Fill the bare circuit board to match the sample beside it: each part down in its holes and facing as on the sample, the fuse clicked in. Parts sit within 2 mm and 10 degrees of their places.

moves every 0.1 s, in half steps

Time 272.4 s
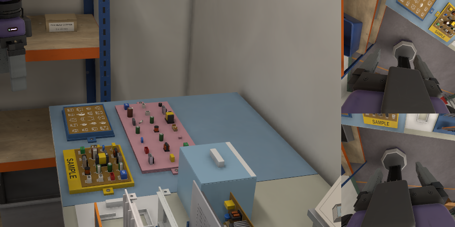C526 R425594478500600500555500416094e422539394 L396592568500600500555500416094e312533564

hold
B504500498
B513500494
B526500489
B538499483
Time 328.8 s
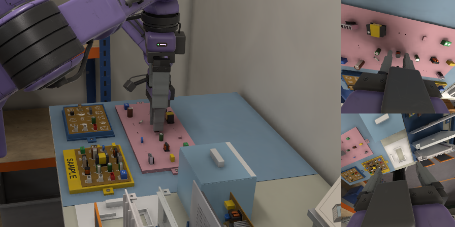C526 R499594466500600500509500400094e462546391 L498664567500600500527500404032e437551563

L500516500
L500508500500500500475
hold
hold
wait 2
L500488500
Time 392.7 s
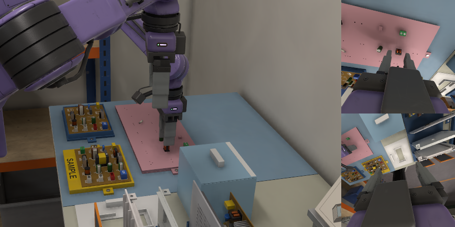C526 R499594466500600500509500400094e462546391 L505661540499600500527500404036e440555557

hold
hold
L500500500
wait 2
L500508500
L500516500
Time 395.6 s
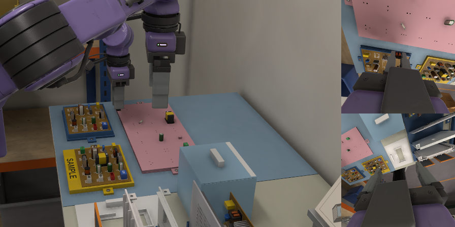C526 R499594466500600500509500400094e462546391 L467653579501600500527500404017e413533581

L405510589
L431518564
L460532539
L480540520
L493542507
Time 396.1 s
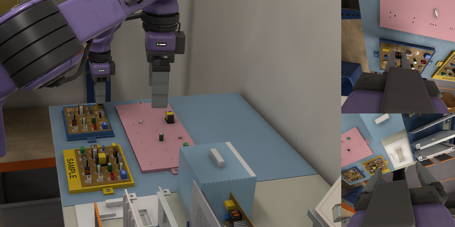C526 R498594466500600500509500400094e462545391 L453657591500600500527500404017e405533588

L497534503
L499524501
hold
hold
hold
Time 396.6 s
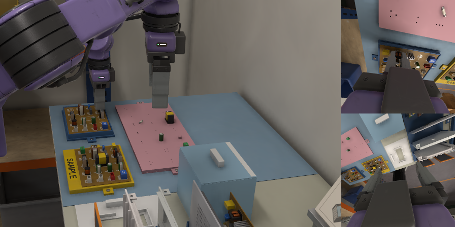C526 R499594466500600500509500400094e462545391 L453661591500600500527500404017e409535589

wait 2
L499502499
L499506499
L499508499
L500510500
L500510500
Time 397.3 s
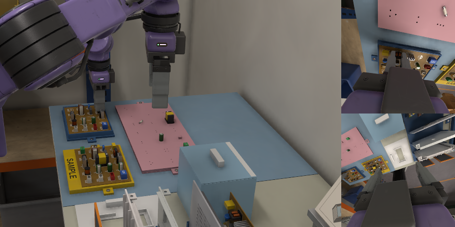C526 R499594466500600500509500400094e462545391 L453662591500600500527500404017e409536589

hold
hold
hold
L499502501500500500510
L500502500500500500504
hold
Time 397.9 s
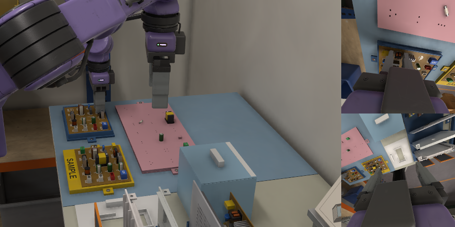C526 R499594466500600500509500400094e462545391 L453663591500600500527500404021e410536589

hold
L500498500
L500492500
L500484500
L500474500
L500468500
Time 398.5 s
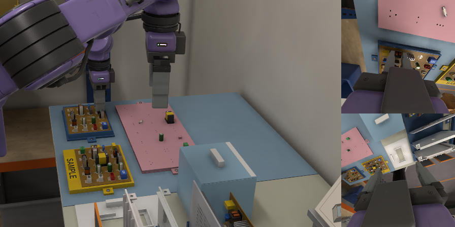C526 R499594466500600500509500400094e462545391 L453662591500600500527500404021e409535588

L501468499500504500500
L507472493500508500500
L526480481500524500500
L547490465500542500509
L577496442500572500500
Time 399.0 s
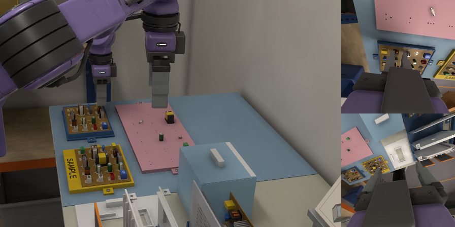C526 R498594466500600500509500400094e462545391 L456657589500600500517500402021e407533588

L602500421500596500500e554544506
L624500404500614500500
L634500394500626500500
L642498390499630499500
L642500388499632499500
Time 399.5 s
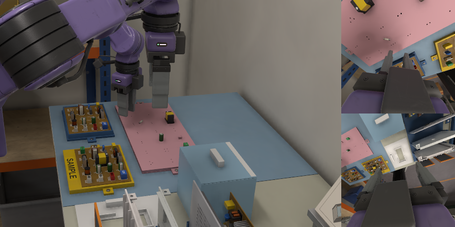C526 R499594466500600500509500400094e462545391 L478657572500600501448500414030e420544588

L632504394499622499500
L617510406499610499500
L590516426499584499500
L564522449499560499500
L536522471499536499500e527544488
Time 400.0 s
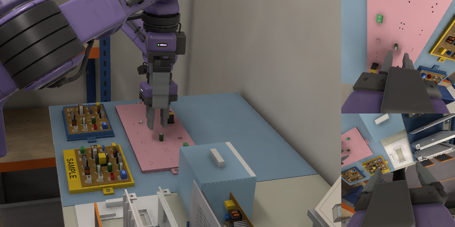C526 R499594466500600500509500400094e462545391 L499658555499600500406500466030e434558581

L517520486
L507514496
hold
hold
hold
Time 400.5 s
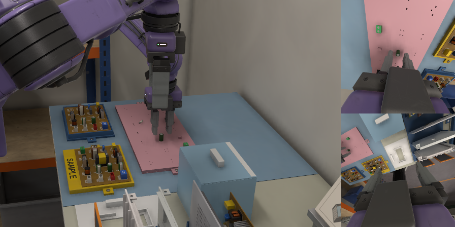C526 R499594466500600500509500400094e462545391 L502661554500600500404500474030e435562581

hold
L499508501
L499516501
L500522500500498500500
L500520500
L500514500
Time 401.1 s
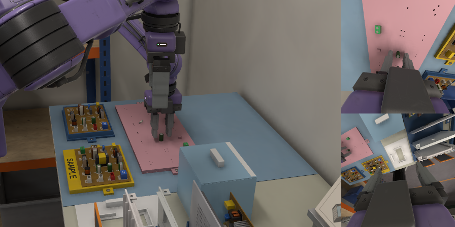C526 R499594466500600500509500400094e462545391 L502664554500600500404500473030e436563580

L499508499500500500478
L499504499
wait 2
L500500500
L500490500500500500496
L500476500500498500500
